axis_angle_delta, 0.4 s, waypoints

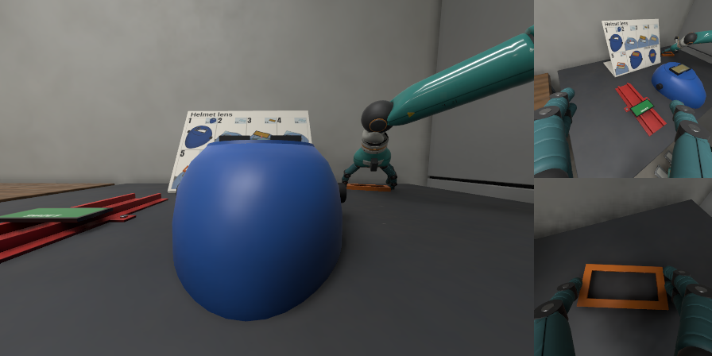R 692 -428 20, 58 -38 -73, -50 -87 5, 113, tips 0 -66 147, 12 63 148, -12 66 147. L 417 403 264, 65 -62 -45, -68 -73 2, 126, tips 0 75 145, 12 -74 147, -12 -74 147. Base. Head -10 5. Camera 185 -15 88, 98 -17 -9, -17 -99 0

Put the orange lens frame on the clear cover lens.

right position: -0.2 0.3 0.8; gripper: 9.6; thumb: 0.0 0.6 0.1; index: 0.0 -0.4 0.0; middle: 0.0 -0.9 0.2
base: 0.0 0.0 0.0
head: 0.1 0.0
